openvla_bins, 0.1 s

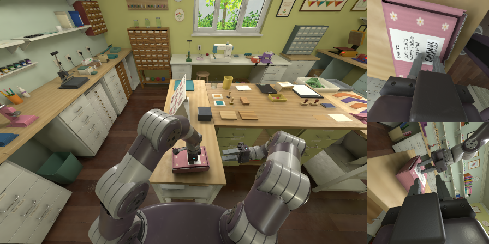R 228 187 675, -99 11 2, -10 -81 -57, 40. L 45 222 724, -1 67 74, 6 74 -67, 30. Base. Camera 740, 0 -72 -70

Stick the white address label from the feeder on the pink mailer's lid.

128 128 128 128 128 128 109 128 125 125 128 128 128 81 128 128 128
